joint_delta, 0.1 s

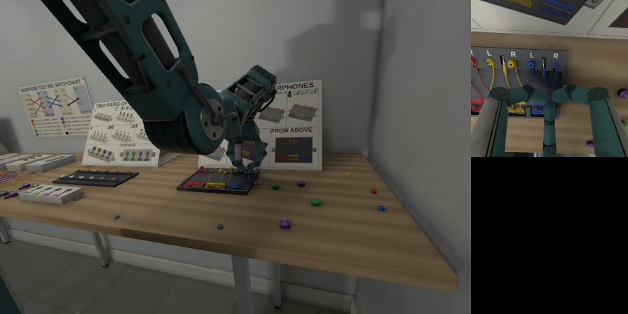R joints -47 24 83 38 -93 114, 338 378 36, -1 0 -100, 50 -86 0, 13, tips 0 -15 137, 13 7 137, -13 7 137. Torso joints 685. Base. Camera 195 -172 255, 20 93 -30, 97 -24 -10

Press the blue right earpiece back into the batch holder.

R499565378504540452501t500500500i500500500m500500500 B500500500
